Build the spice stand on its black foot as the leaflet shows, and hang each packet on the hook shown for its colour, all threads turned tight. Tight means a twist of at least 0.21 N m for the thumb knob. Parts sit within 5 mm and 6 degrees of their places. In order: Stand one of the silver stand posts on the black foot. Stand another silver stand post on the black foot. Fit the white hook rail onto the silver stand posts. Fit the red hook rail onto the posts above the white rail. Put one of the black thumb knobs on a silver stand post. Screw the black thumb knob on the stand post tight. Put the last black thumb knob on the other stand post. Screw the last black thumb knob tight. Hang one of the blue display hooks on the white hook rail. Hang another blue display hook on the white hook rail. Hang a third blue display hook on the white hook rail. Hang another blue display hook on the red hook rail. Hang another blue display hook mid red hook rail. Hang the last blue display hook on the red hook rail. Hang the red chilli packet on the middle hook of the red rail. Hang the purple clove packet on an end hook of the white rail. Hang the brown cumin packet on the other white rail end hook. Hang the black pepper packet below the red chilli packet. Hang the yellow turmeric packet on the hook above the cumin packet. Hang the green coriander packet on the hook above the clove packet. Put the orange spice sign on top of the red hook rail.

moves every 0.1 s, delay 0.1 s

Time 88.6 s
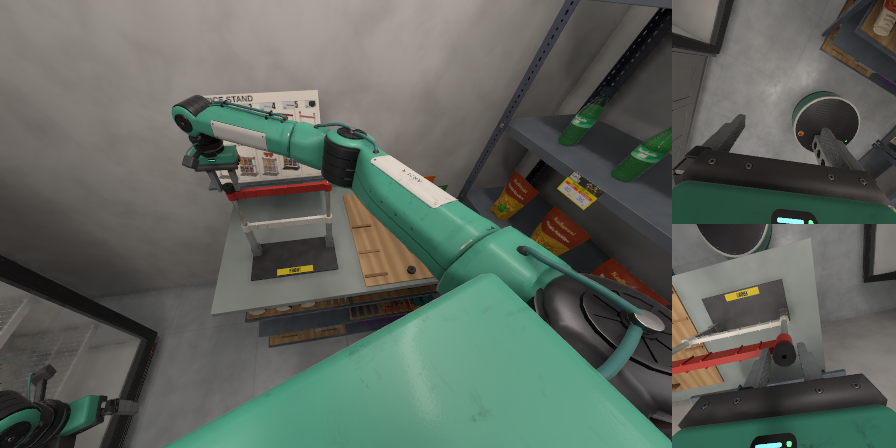C549 R417611383500600500405500469039e505562349 L369670248500600500590500544110e348563174 E474549

R502499499500444501500e498497499
R502499499500457501500
R502499499500479500500
hold
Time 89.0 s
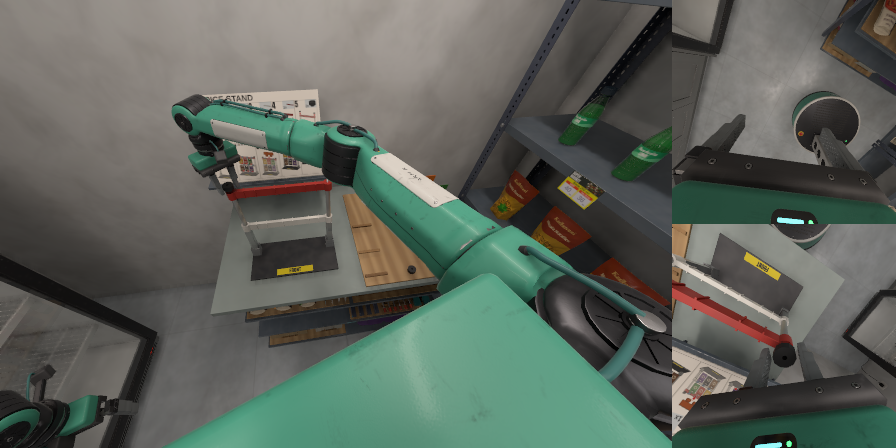C549 R417611383500600500438500422039e506561349 L369669248500600500590500544110e348563173 E474549

R502499499500500500461
hold
hold
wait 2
R502499499501514500500
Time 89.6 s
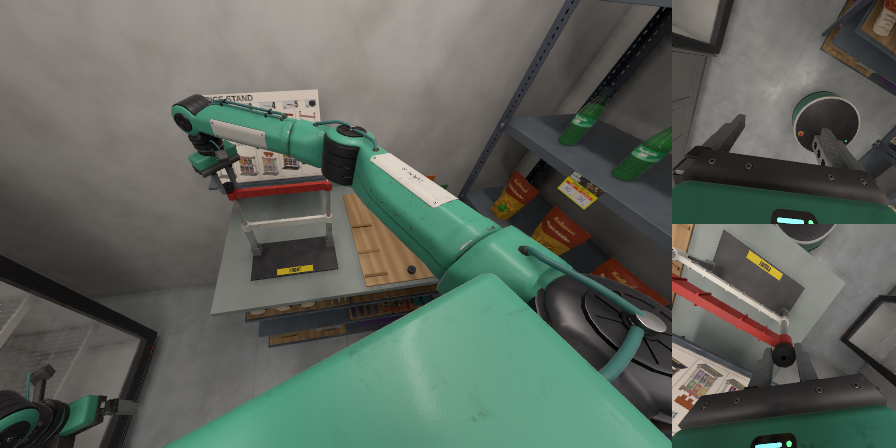C549 R418611383500600500438500422031e506561350 L369669248500600500590500544110e348563174 E474549

R502499499501536500500
R502499499500551500500
R502499500500556500500e496501497
R502499499500557500500
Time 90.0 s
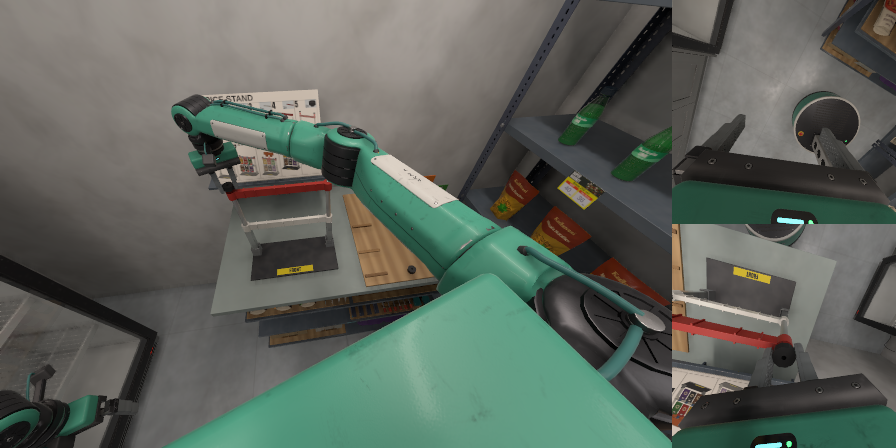C549 R418611383500600500407500464031e506562349 L369669248500600500590500544110e348563174 E474549

R502499499500557500500
R502499499500556500500e496501498
R502499499500556500500
R502499499500557500500
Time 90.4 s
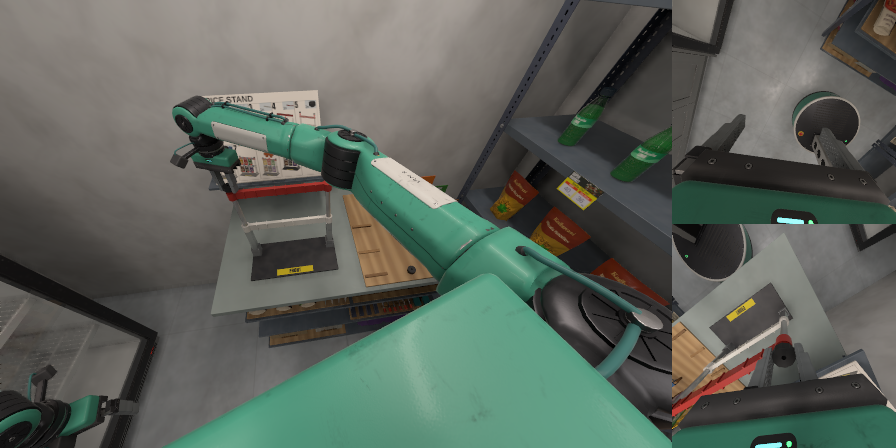C549 R417611383500600500410500543031e506563350 L369670248500600500590500544110e348563174 E474549

R502499499500557500500
R502499500500557500500e495502497
R502499499500556500500
R502499499500557500500
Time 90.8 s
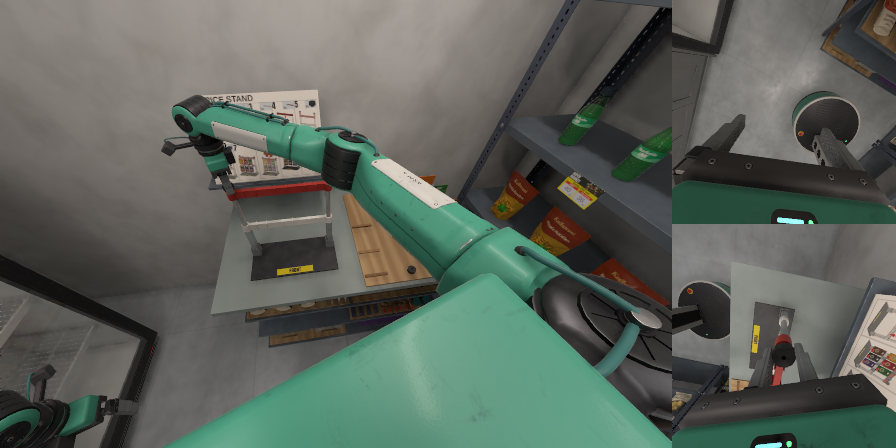C549 R418611383500600500469499595031e506565349 L369670248500600500590500544110e348563174 E474549

R502499499500557500500e495500498
R502499499500557500500
R502499500500556500500
R502499500500556500500
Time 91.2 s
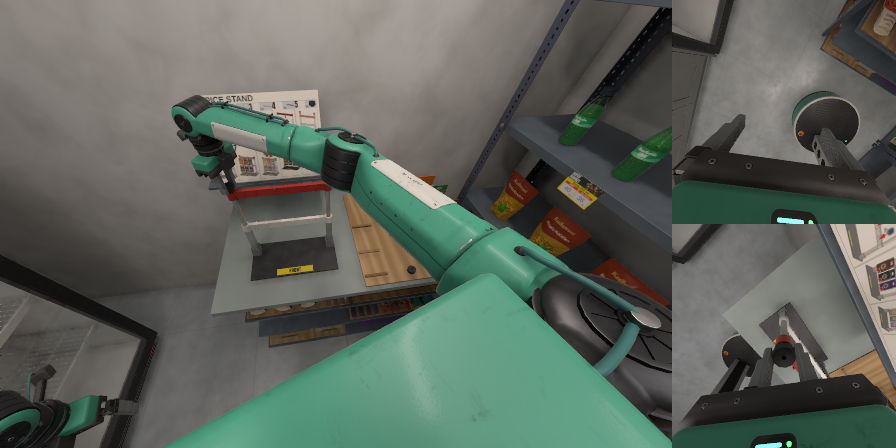C549 R418611383500600501548499588031e505565349 L369669248500600500590500544110e348563174 E474549

R502499499500557500500
R502499499500557500500e495502497
R502499499500557500500
R502499499500557500500
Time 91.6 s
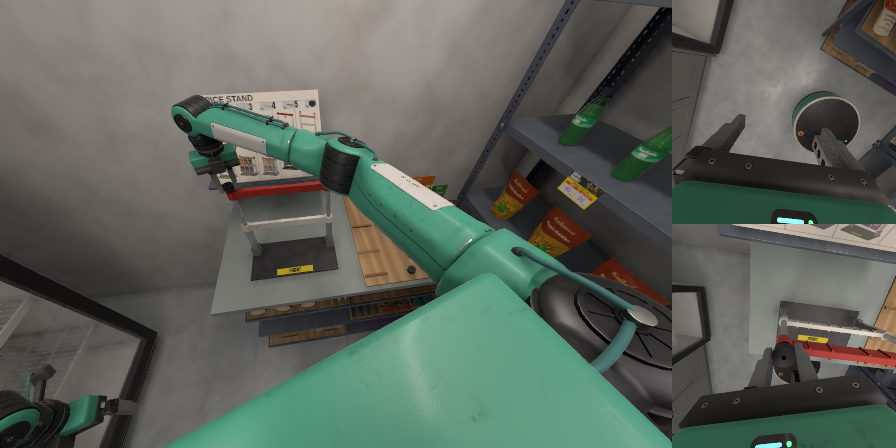C549 R418611383500600501597500526031e505567348 L369669248500600500590500544110e348563174 E474549

R502499499500556500500e497501497
R502499499500556500500
R502499499500557501500
R502499499500557501500
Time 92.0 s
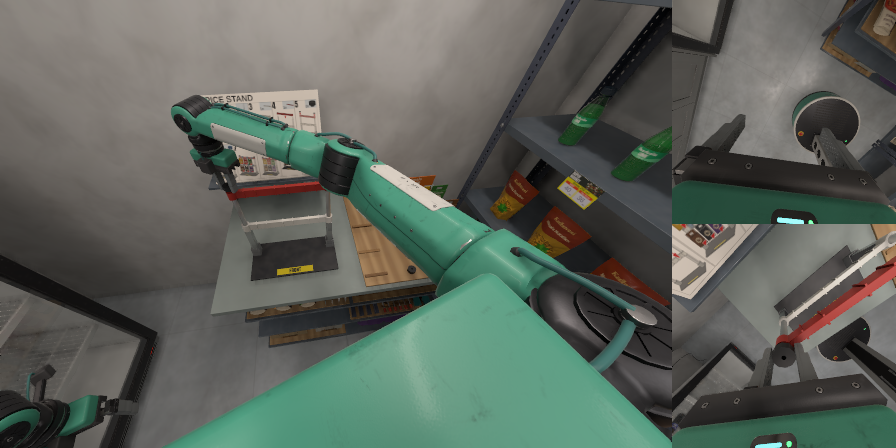C549 R418611383500600500585500448031e504568348 L369669248500600500590500544110e348563174 E474549

R502499499500556500500
R501499500500556500500e495501496
R501499499500556501500
R502499499500543501500
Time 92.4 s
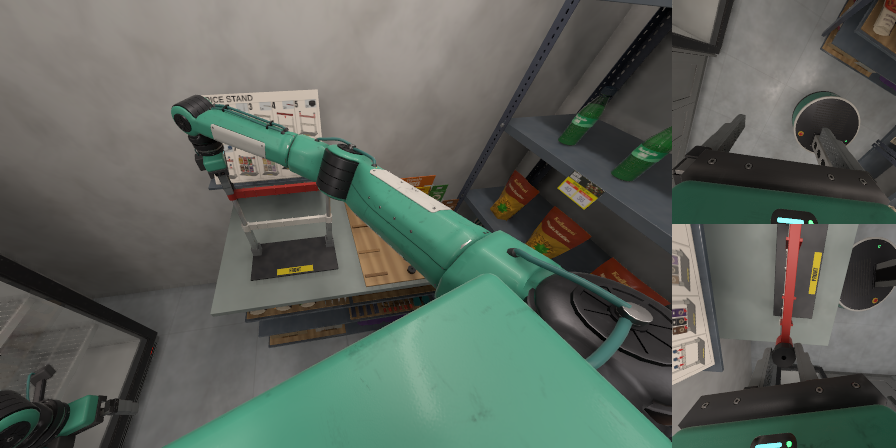C549 R417611383500600500521500402031e504570348 L369669248500600500590500544110e348563174 E474549

R502499499500521500500
hold
hold
hold
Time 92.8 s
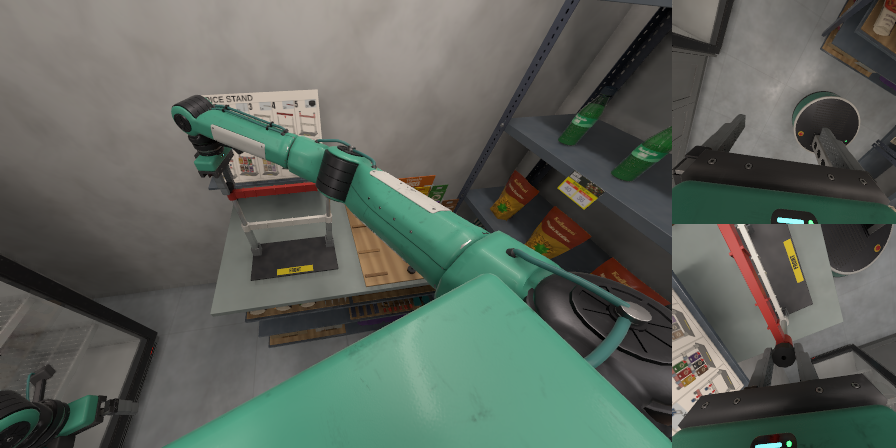C549 R417611383500600500493500400031e503571347 L369669248500600500590500544110e348563174 E474549

hold
hold
R503498500
hold
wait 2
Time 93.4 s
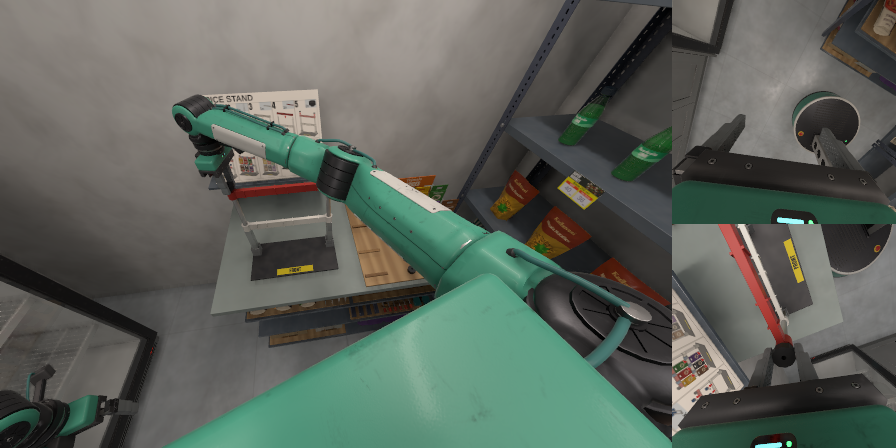C549 R418611383500600500493500400031e504571347 L369669248500600500590500544110e348563173 E474549

R502498499501500500510
R502498499501500500508
hold
hold
R502500499500495500500
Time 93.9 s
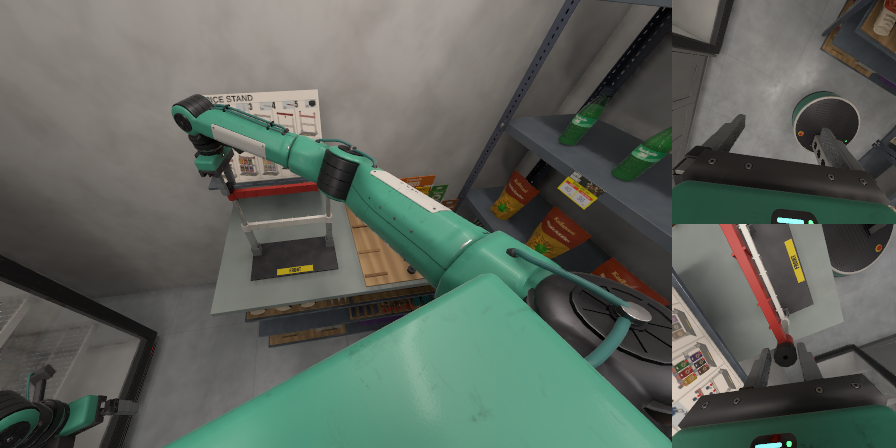C549 R418611383500600501493501400039e504571347 L369669248500600500590500544110e348563174 E474549

R502499499500476500500
R502499499500456501500
R502499499500446501500e499493501
R502499498500444500500
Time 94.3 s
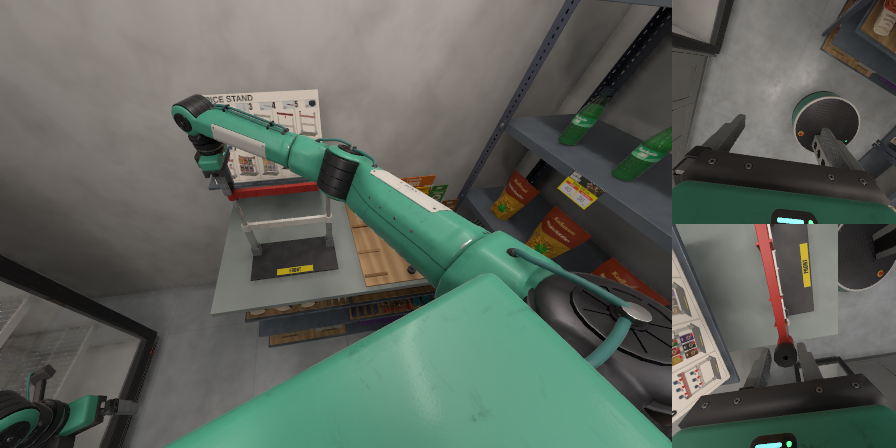C549 R418611383499600500534501406039e505570348 L369669248500600500590500544110e348563174 E474549

R502499499500444500500
R502499499500444501500
R502499499500444501500
R502499499500444501500e496493500
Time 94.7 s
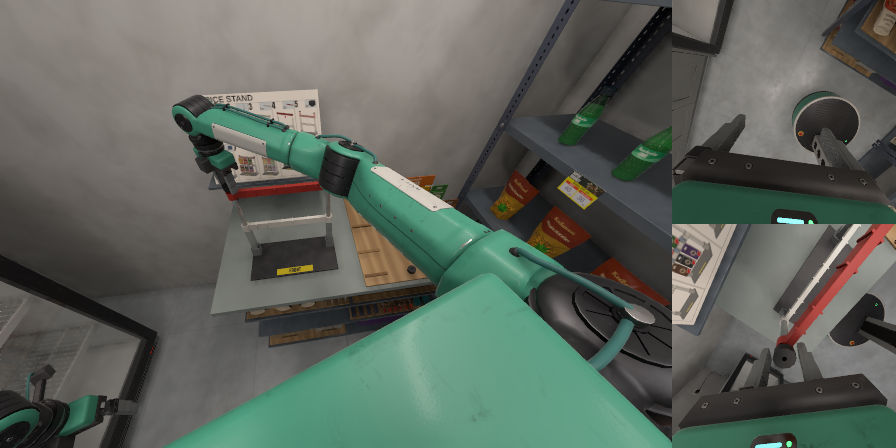C549 R418611383499600500587501451039e505569348 L369669248500600500590500544110e348563174 E474549

R502499499500444500500
R503498499500444500500
R502499499500443500500
R502499499500444501500e497494499
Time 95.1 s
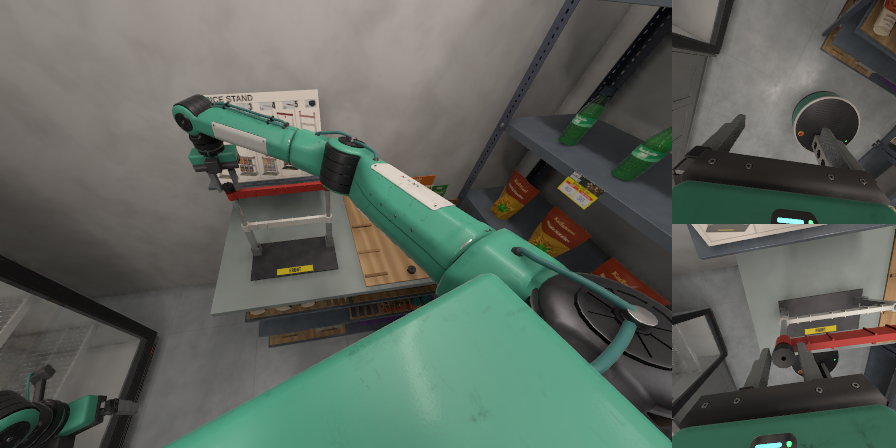C549 R418611383500600499592500538039e505567349 L369669248500600500590500544110e348563174 E474549

R502499499500444501500
R503499500500444501500
R502499499500444500500
R502499499500444500500
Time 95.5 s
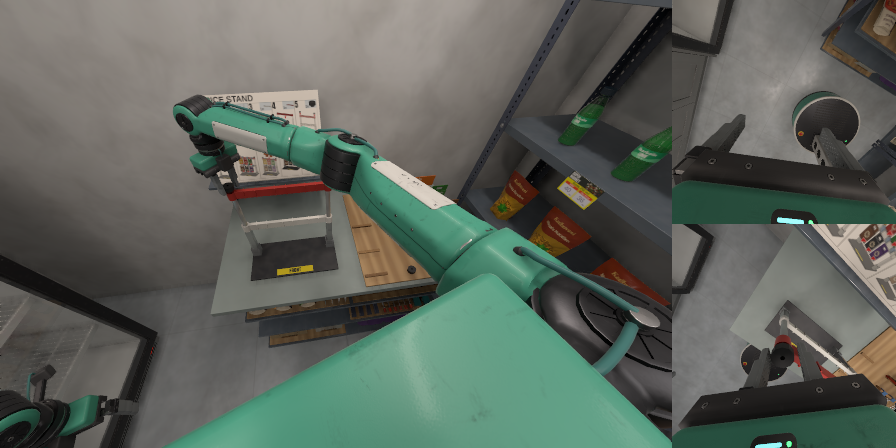C549 R418611383500600499536501593039e505565349 L369670248500600500590500544110e348563174 E474549

R502499499500444501500e496494499
R502499499500444501500
R503498499501444501500
R502499499500443501500
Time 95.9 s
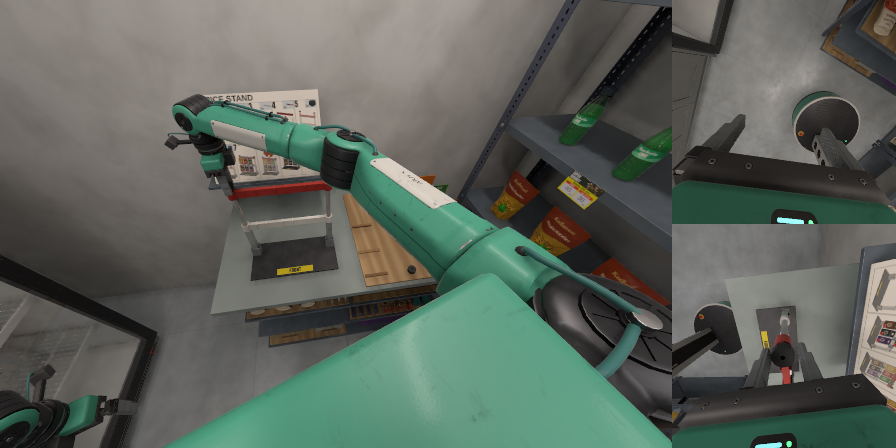C549 R418611383501600499458501591039e505563349 L369669248500600500590500544110e348563173 E474549

R502499500500444500500
R501499499500444500500e496495497
R502499499501444501500 Le499500502
R502499499500444501500
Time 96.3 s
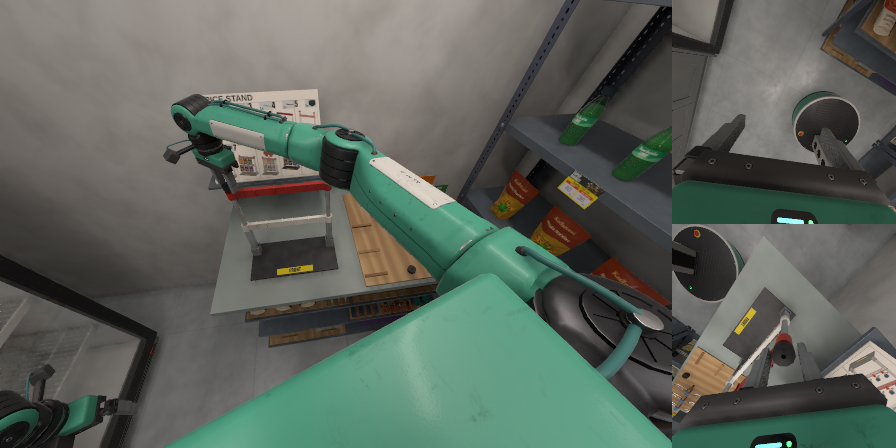C549 R418610383501600500405501532039e505561349 L369668248500600499590500544110e348563173 E474549

R503498499500444501500
R502501499500444501500
R502499500500444501500
R501499498500448500500
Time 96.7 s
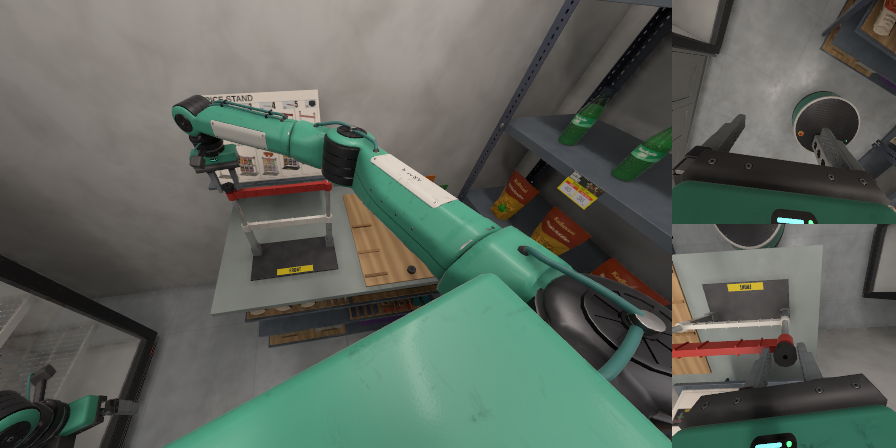C549 R418611383500600500407501463039e506562350 L369669248500600500590500544110e348563174 E474549

R502499498500468500500
hold
hold
R502498499500500501461
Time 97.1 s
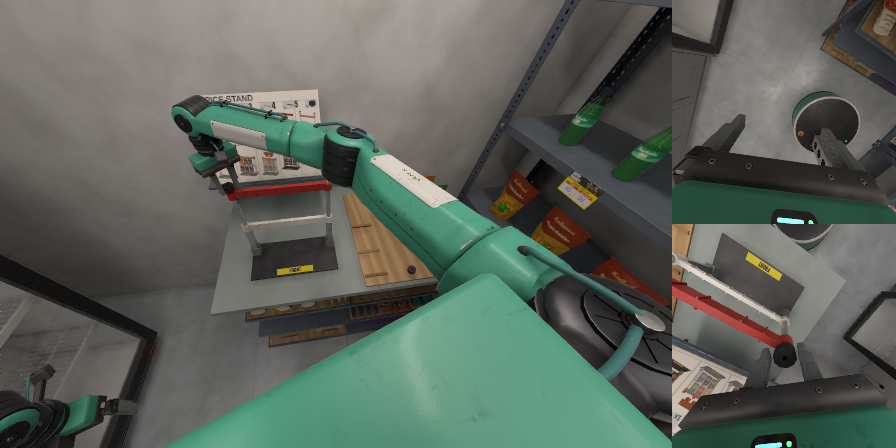C549 R418611383501600500435501424039e506562350 L369669248500600500590500544110e348563174 E474549

hold
R502499499500500500500
hold
R502499499500505500500
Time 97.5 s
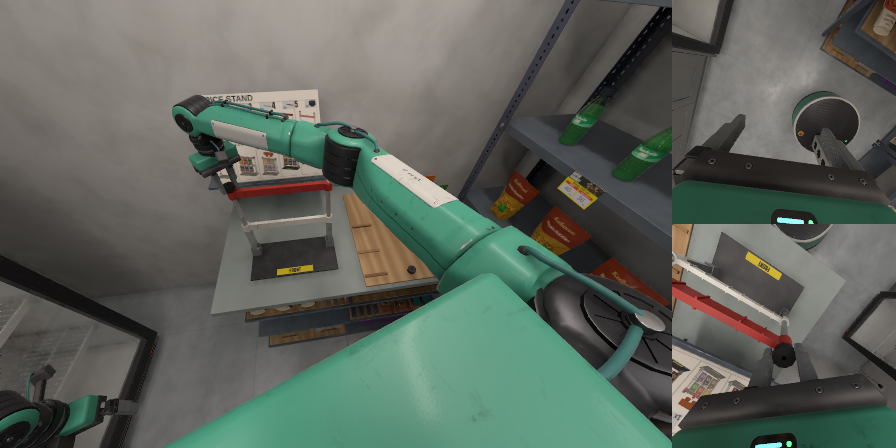C549 R418611383500600500435501424031e506562350 L369669248500600500590500544110e348563174 E474549

R502499499500525500500e495498498
R502499500500545500500
R502499500500554500500
R502499499500556499500
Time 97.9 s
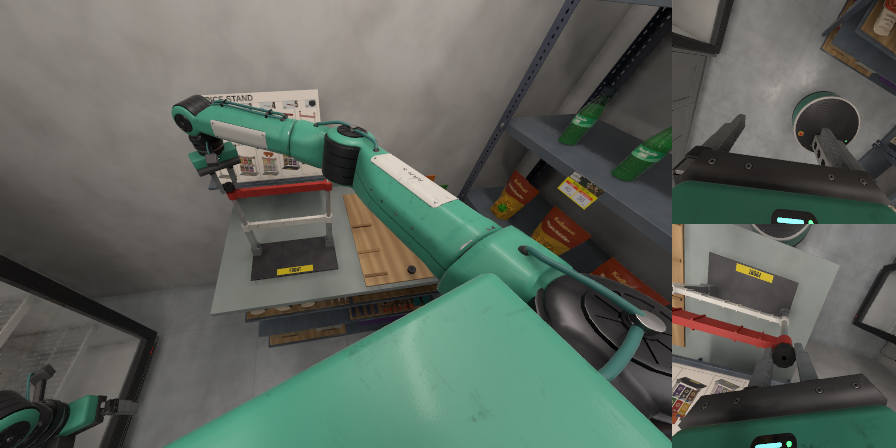C549 R418611383500600500409500458031e506562350 L369669248500600500590500544110e348563174 E474549

R502499499500556499500e494501496
R502499499500556499500
R503499499500557499500
R503499499500557499500e496502497
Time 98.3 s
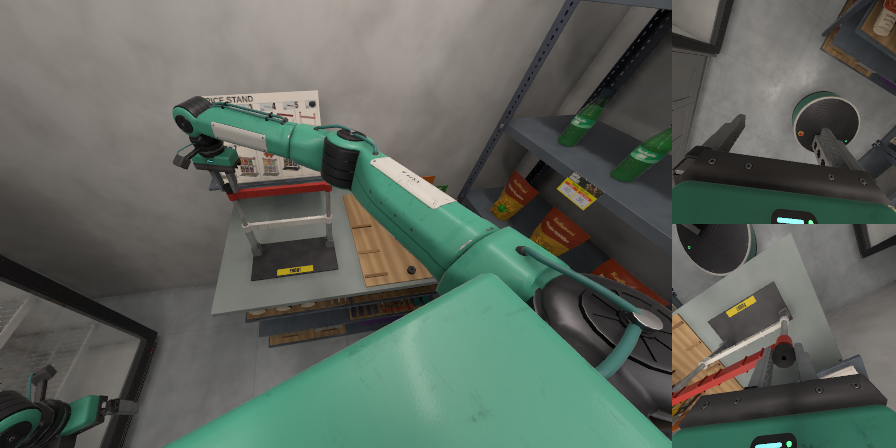C549 R418612383500600500403500526031e505564349 L369670248500600500590500544110e348563174 E474549

R503499499500556499500
R502499499500556499500
R502499499499556499500e495501496
R502499499499556499500
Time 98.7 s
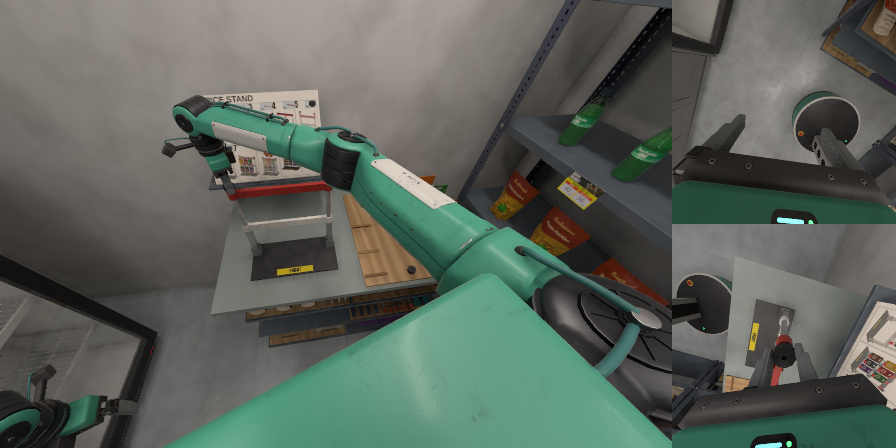C549 R418611383500600500452500588031e505565349 L369670248500600500590500544110e348563174 E474549

R503499499499556499500
R503499498499557499500
R502499499499557499500e496500497
R502499499499556500500
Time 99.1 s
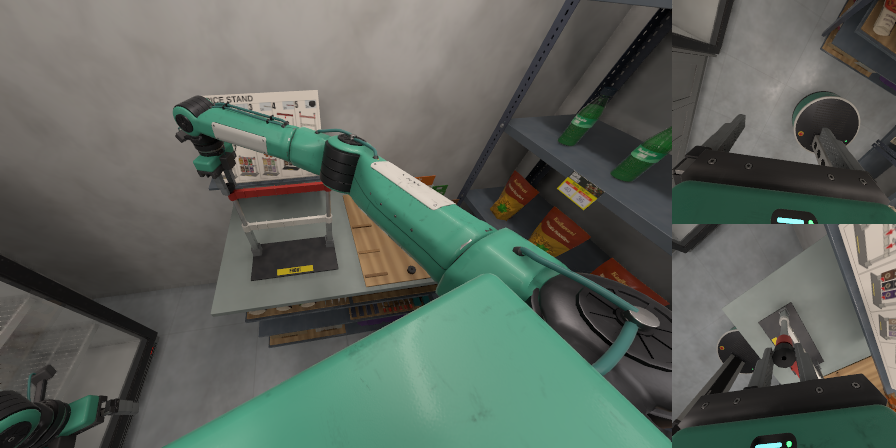C549 R418611383500600500541500591031e505566349 L369670248500600500590500544110e348564173 E474549

R502499499500556500500
R502499499500556500500
R502499499500557500500
R502499499500557500500e497502497
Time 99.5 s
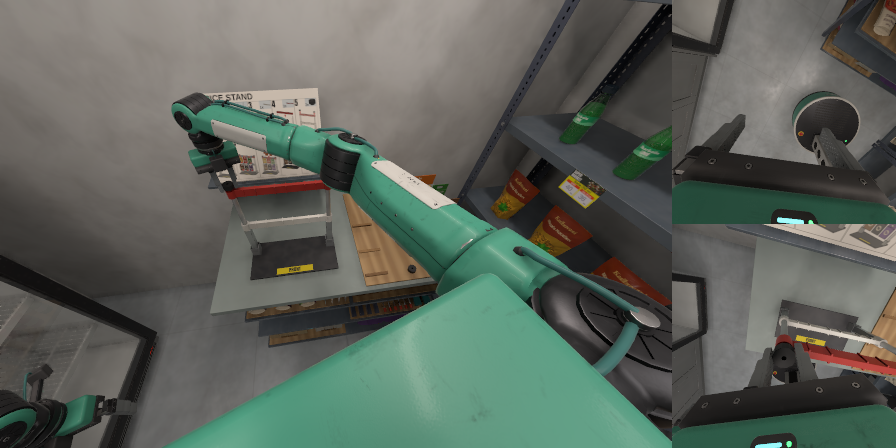C549 R418610383500600500594501534031e505566349 L369668248500600500590500544110e348563173 E474549

R502499499500556500500
R502499499500556500500
R502499499500556500500
R502499499500556500500e496501498
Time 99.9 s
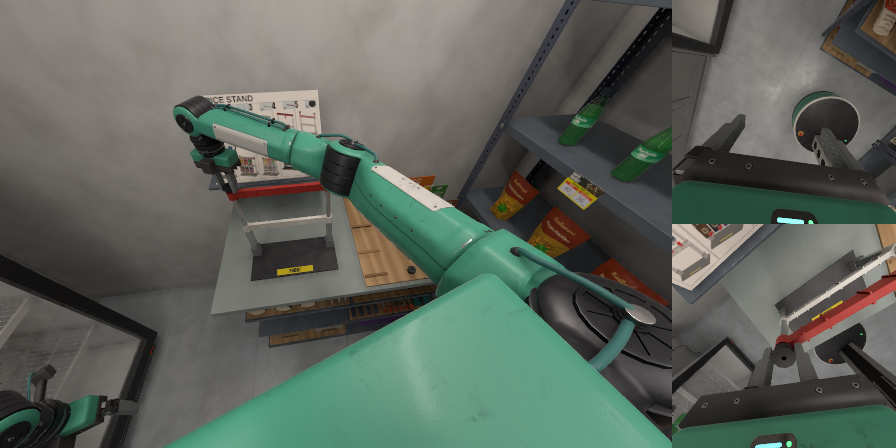C549 R418611383499600500589501455031e505569348 L369670248500600500590500544110e348563174 E474549

R502499500500557500500
R502499500499557500500
R502499499500556499500
R502499499500551499500
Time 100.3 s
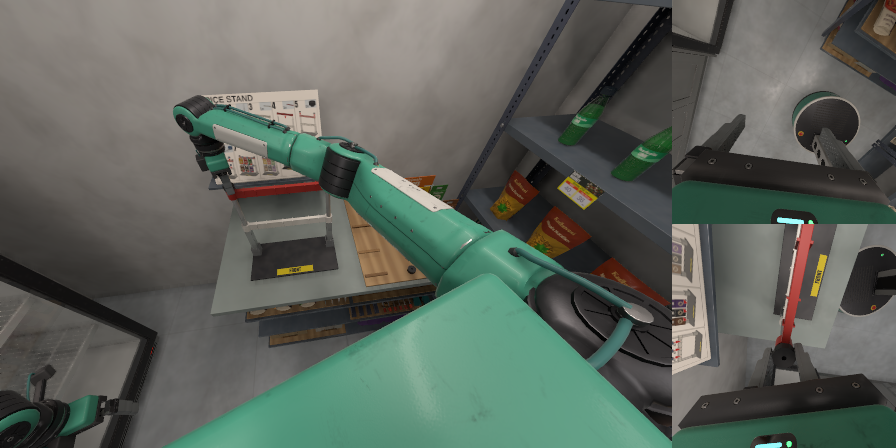C549 R418611383499600500539501408031e505570348 L369669248500600500590500544110e348563174 E474549

R502499499500532500500
hold
hold
R502499499500500500510
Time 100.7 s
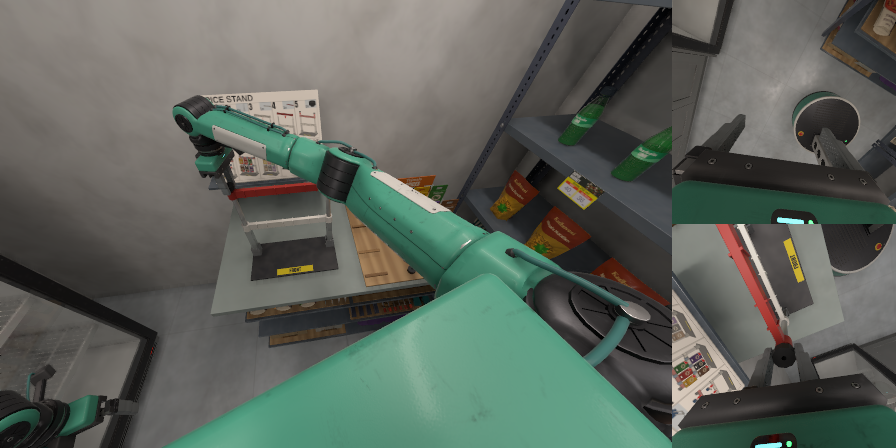C549 R418611383500600501492500400031e504572347 L369669248500600500590500544110e348563174 E474549

R502499499500500500508
hold
R502499499500486500500e498495499
R502499499500464500500
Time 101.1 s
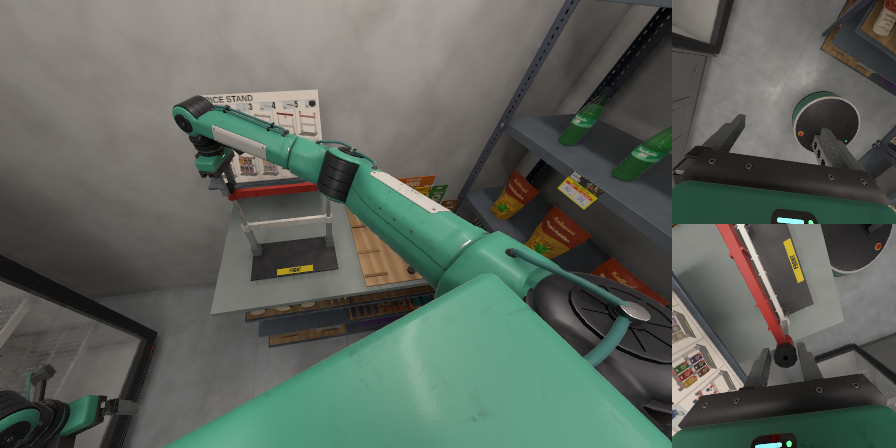C549 R418611383500600500493500400039e504571347 L369669248500600500590500544110e348563174 E474549

R502498499500449500500
R502499499500444500500
R502499499500444500500e499494499
R502499499500444501500
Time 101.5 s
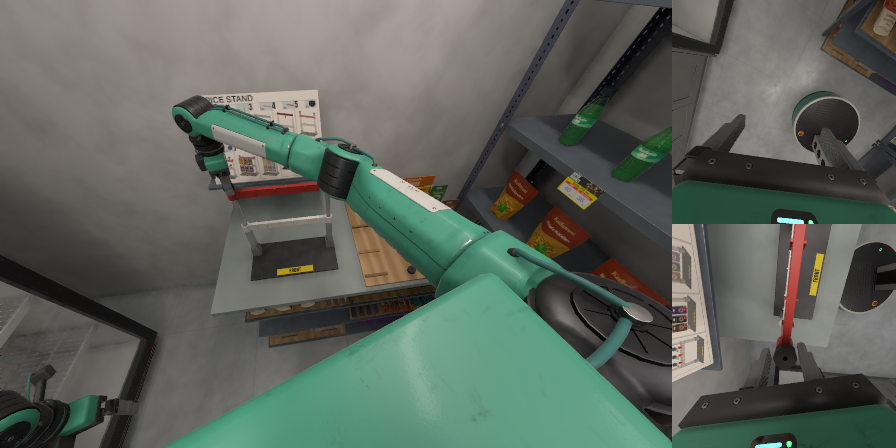C549 R418611383500600501560500420039e504569348 L369670248500600500590500544110e348563174 E474549

R502499499500444501500
R502499499500444500500e497494499
R502499499500444500500
R502498499500444500500
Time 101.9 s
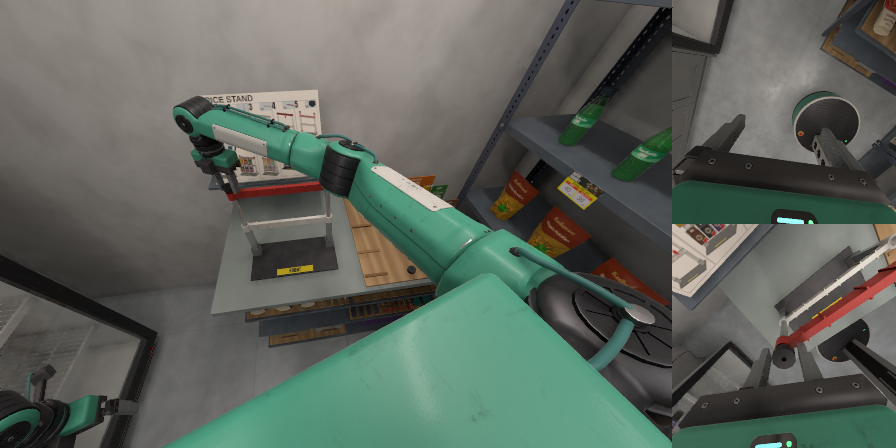C549 R418611383500600501599500488039e505567349 L369669248500600500590500544110e348563173 E474549

R502499499500444500500
R502499499500444500500e497495498
R502499499500444500500
R502499499500444500500
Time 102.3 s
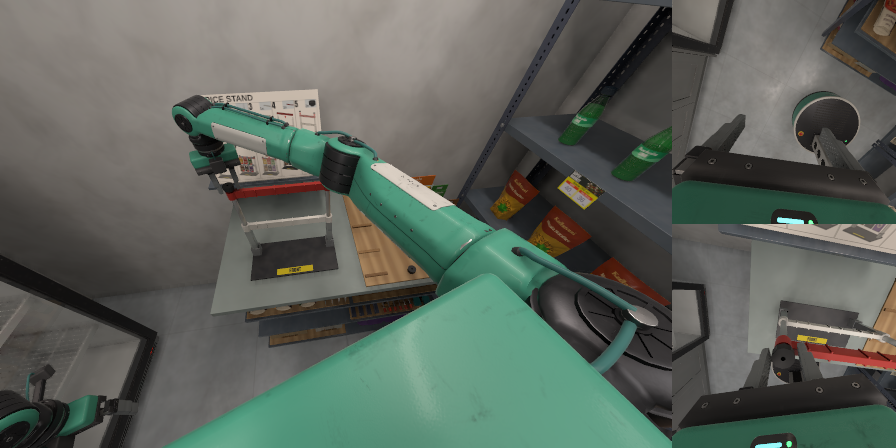C549 R418611383500600500577500563039e505566349 L369669248500600500590500544110e348563174 E474549

R502499499500444500500e498495498
R502499499500444501500
R502498500500444501500
R502500499500443500500
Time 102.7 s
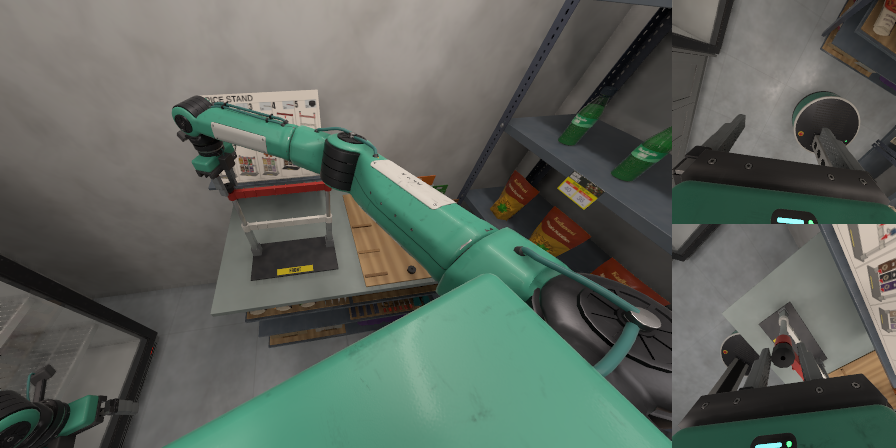C549 R418611383500600500508500600039e506565349 L369669248500600500590500544110e348563174 E474549

R502499499501443500500e497494499
R502499499501444500500
R502498499500444500500
R502499499500444500500
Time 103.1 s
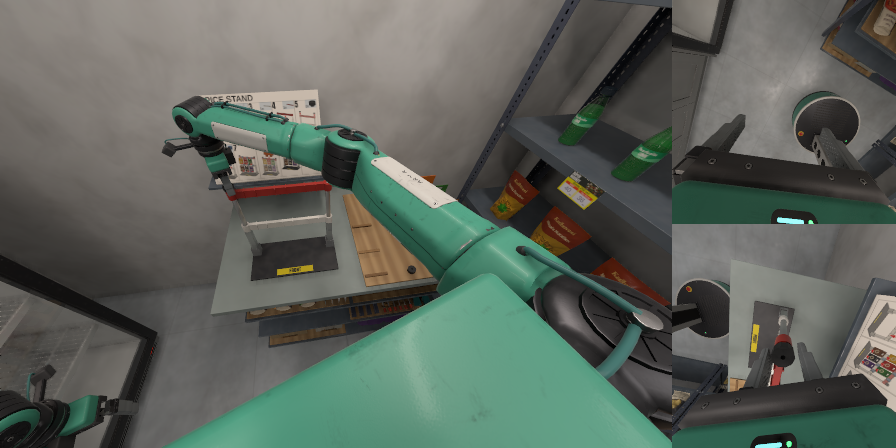C549 R418611383500600501433499575039e506563349 L369669248500600500590500544110e348563174 E474549

R502499499500444501500
R502499499500444501500e499498499
R502499499500444500500
R502498499500444500500
